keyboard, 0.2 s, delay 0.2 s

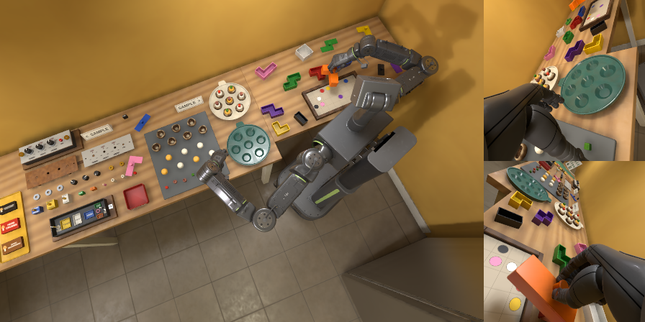R 420 1199 830, -5 100 3, -100 -5 -4, 8, tips 12 28 105, 17 49 105, 4 49 105, -7 27 56, -16 28 53. L -148 1202 343, 0 100 0, -31 0 -95, 81, tips 13 10 103, 18 -89 104, 3 -90 105, -11 -90 102, -24 -88 86. Base. Camera 2175, -5 96 28, 100 5 0

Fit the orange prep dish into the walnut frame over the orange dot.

R> d35 f6 s6 q4 j1 x8
